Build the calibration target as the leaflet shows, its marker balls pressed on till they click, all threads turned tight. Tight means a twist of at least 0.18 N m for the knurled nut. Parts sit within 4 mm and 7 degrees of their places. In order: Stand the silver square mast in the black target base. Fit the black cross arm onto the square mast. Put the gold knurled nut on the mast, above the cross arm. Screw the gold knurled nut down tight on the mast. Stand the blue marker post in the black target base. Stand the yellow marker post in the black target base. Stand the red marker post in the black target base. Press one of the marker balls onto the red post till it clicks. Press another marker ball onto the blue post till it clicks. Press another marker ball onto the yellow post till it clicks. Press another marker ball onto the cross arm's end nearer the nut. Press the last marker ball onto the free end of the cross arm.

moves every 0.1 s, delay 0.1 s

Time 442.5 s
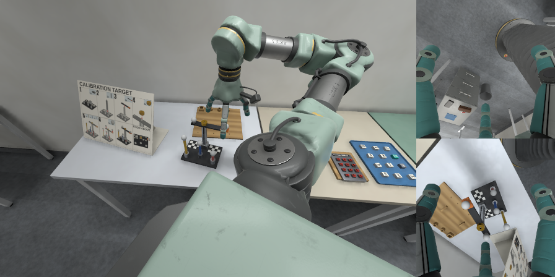C548 R517588353503600499405503467142t500418647i571541647m429541647e585540349 L394552216500600500552500585142t500582647i571459647m429459647e392518151 E441548

Rt500501500
Rt500501500
hold
hold
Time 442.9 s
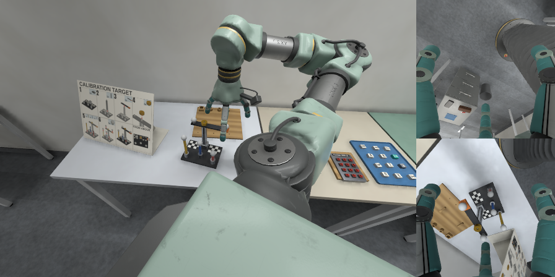C548 R517587351503600499405503467142t500418647i571541647m429541647e584541349 L394552216500600500552500585142t500582647i571459647m429459647e392518151 E441548

hold
hold
hold
hold
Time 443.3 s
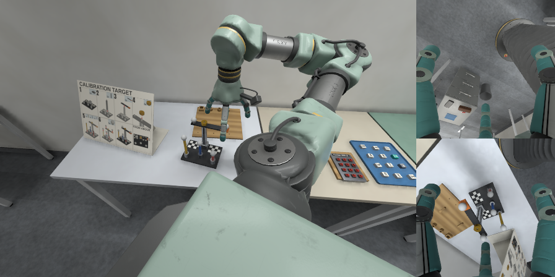C548 R517587351503600499405502467142t500418647i571541647m429541647e584541349 L394552216500600500552500585142t500582647i571459647m429459647e392518151 E441548

hold
hold
hold
hold
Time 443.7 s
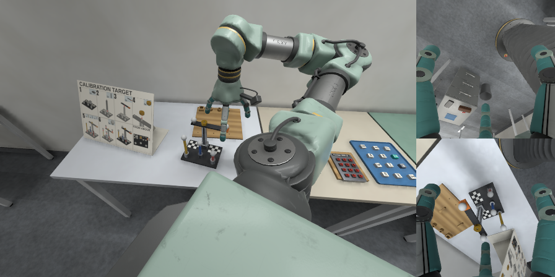C548 R517587351503600499405502467142t500418647i571541647m429541647e584541349 L394552216500600500552500585142t500582647i571459647m429459647e392518151 E441548

done
